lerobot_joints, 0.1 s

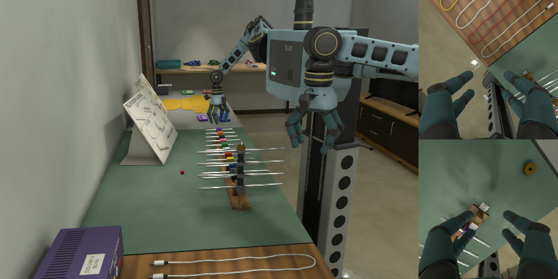R joints 58 126 -108 112 -81 45 -48, 128 -552 96, -2 7 -100, -91 -42 -1, 49, tips 19 -33 131, 19 33 131, -19 33 131, -19 -33 131. L joints 95 109 -82 132 -82 101 -32, 293 408 311, 0 0 -100, 56 -83 0, 50, tips 19 33 131, 19 -33 131, -19 -33 131, -19 33 131. Torso joints 744. Base. Camera 775 1015 579, -33 -88 -33, -93 36 -1
{"right_j1.pos": 57.8, "right_j2.pos": 126.1, "right_j3.pos": -108.0, "right_j4.pos": 111.7, "right_j5.pos": -81.2, "right_j6.pos": 45.0, "right_j7.pos": -47.6, "right_grip.pos": 44, "right_thumb_x.pos": 18.8, "right_thumb_y.pos": -32.6, "right_thumb_z.pos": 131.1, "right_index_x.pos": 18.6, "right_index_y.pos": 32.7, "right_index_z.pos": 130.9, "right_middle_x.pos": -18.6, "right_middle_y.pos": 32.8, "right_middle_z.pos": 131.2, "right_ring_x.pos": -18.6, "right_ring_y.pos": -32.8, "right_ring_z.pos": 131.1, "left_j1.pos": 95.2, "left_j2.pos": 108.8, "left_j3.pos": -81.8, "left_j4.pos": 132.4, "left_j5.pos": -82.4, "left_j6.pos": 100.5, "left_j7.pos": -31.7, "left_grip.pos": 45, "left_thumb_x.pos": 18.9, "left_thumb_y.pos": 33.1, "left_thumb_z.pos": 130.6, "left_index_x.pos": 18.6, "left_index_y.pos": -32.9, "left_index_z.pos": 131.4, "left_middle_x.pos": -18.6, "left_middle_y.pos": -32.9, "left_middle_z.pos": 131.1, "left_ring_x.pos": -18.6, "left_ring_y.pos": 32.8, "left_ring_z.pos": 131.2, "t1.pos": 744.1, "forward.pos": 0.0, "left.pos": 0.0, "turn_left.pos": 0.0}

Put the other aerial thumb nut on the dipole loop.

{"right_j1.pos": 62.7, "right_j2.pos": 123.8, "right_j3.pos": -115.8, "right_j4.pos": 97.0, "right_j5.pos": -73.8, "right_j6.pos": 41.7, "right_j7.pos": -56.7, "right_grip.pos": 44, "right_thumb_x.pos": 18.8, "right_thumb_y.pos": -32.7, "right_thumb_z.pos": 131.1, "right_index_x.pos": 18.6, "right_index_y.pos": 33.0, "right_index_z.pos": 130.9, "right_middle_x.pos": -18.6, "right_middle_y.pos": 33.6, "right_middle_z.pos": 131.1, "right_ring_x.pos": -18.6, "right_ring_y.pos": -32.7, "right_ring_z.pos": 131.1, "left_j1.pos": 95.2, "left_j2.pos": 108.7, "left_j3.pos": -81.6, "left_j4.pos": 132.3, "left_j5.pos": -82.3, "left_j6.pos": 100.8, "left_j7.pos": -31.6, "left_grip.pos": 44, "left_thumb_x.pos": 18.9, "left_thumb_y.pos": 33.2, "left_thumb_z.pos": 130.5, "left_index_x.pos": 18.6, "left_index_y.pos": -33.1, "left_index_z.pos": 131.4, "left_middle_x.pos": -18.6, "left_middle_y.pos": -32.9, "left_middle_z.pos": 131.1, "left_ring_x.pos": -18.6, "left_ring_y.pos": 32.9, "left_ring_z.pos": 131.1, "t1.pos": 743.2, "forward.pos": 0.0, "left.pos": 0.0, "turn_left.pos": 0.0}
